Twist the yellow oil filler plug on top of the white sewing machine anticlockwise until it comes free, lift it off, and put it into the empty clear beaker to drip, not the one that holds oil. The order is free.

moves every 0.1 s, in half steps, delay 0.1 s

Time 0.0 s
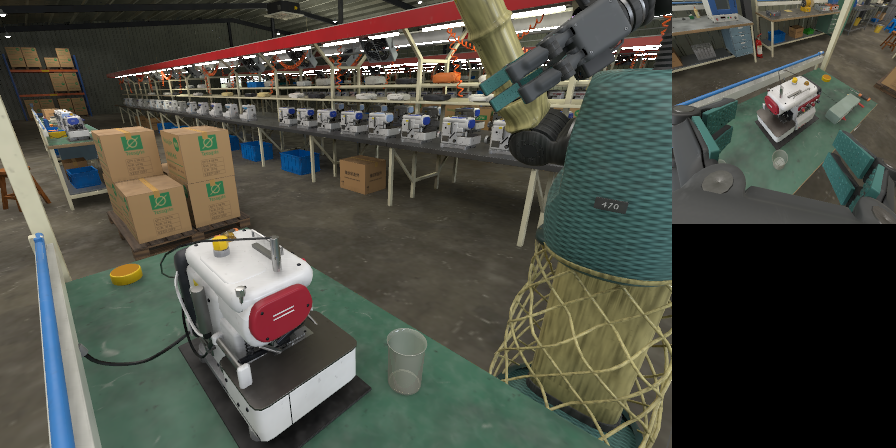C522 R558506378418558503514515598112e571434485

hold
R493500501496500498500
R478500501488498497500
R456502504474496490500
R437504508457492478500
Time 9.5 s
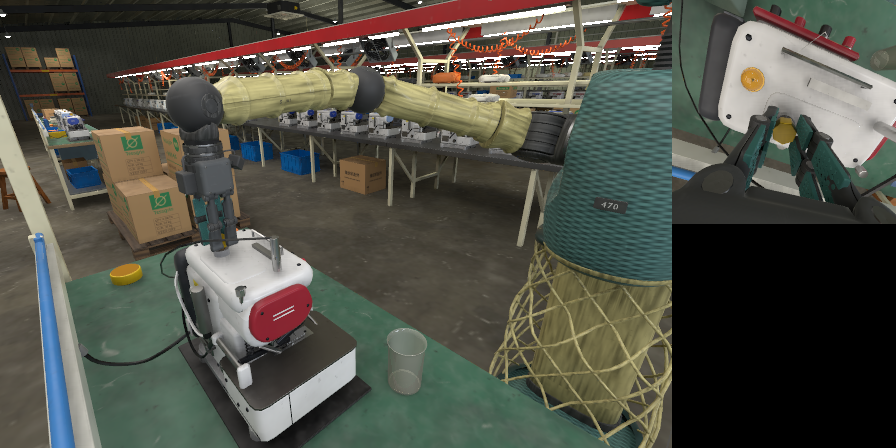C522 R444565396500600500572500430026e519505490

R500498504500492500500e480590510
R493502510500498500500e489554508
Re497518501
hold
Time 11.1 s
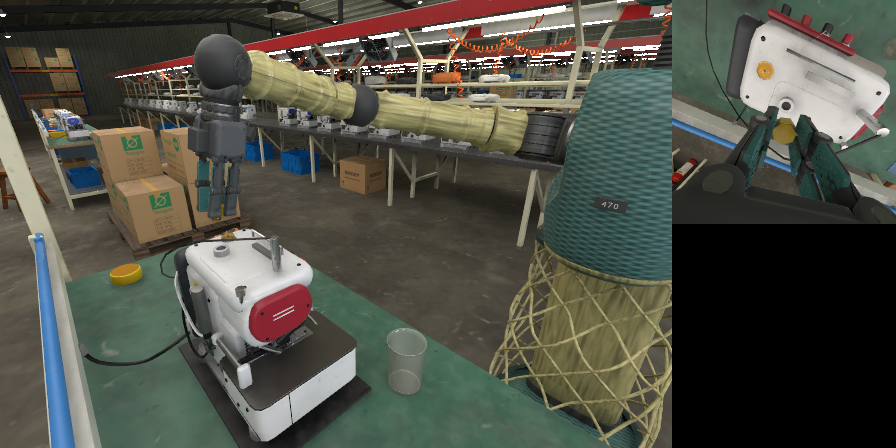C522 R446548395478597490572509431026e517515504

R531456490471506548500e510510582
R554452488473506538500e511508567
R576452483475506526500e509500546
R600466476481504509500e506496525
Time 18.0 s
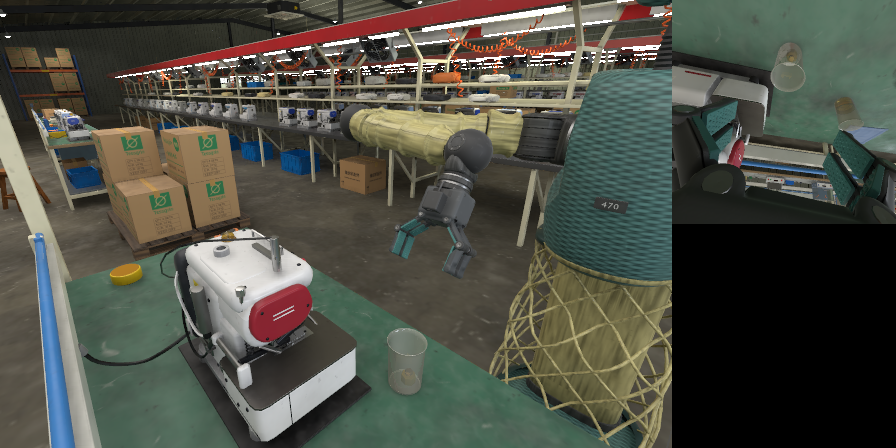C522 R539580389459581459561491421112e518530524

hold
R501498498
hold
hold
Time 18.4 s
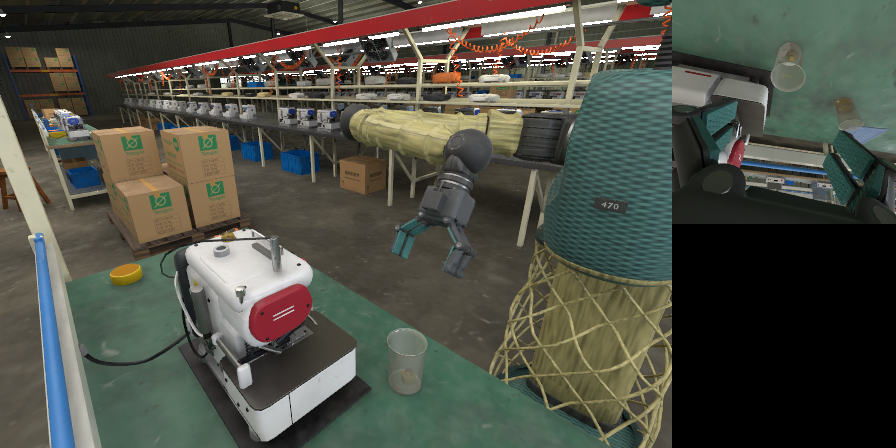C522 R539580389459581459561491421112e518530524

done
